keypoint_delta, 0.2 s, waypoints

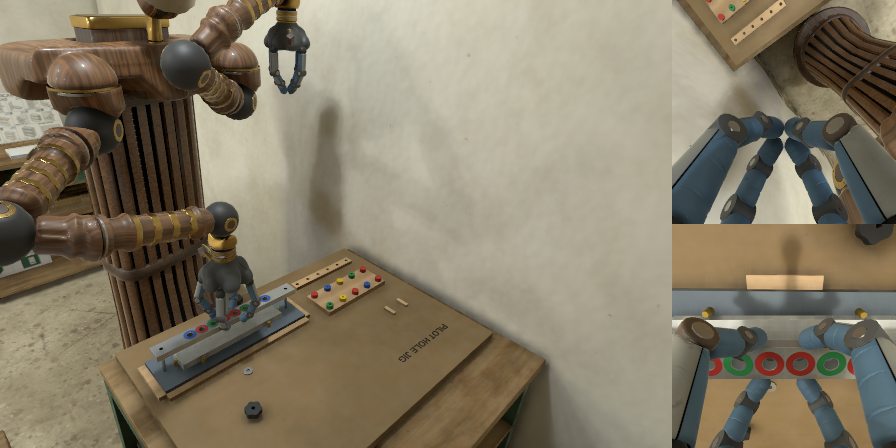R -247 748 894, 0 100 0, 100 0 -1, 54, tips 0 -37 178, 36 -1 178, -3 37 178, -37 2 178. L -137 245 1351, 0 100 0, -57 0 -82, 10, tips 0 14 179, 14 0 178, 0 -15 179, -14 0 178. Base. Camera 867, 2 46 89, 100 -4 0

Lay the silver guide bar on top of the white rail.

R500503500516500500485500500t500511496i486511494m510486494r515489493 L500500500502500504497500497i500500500m500500500r500500500 B500500500
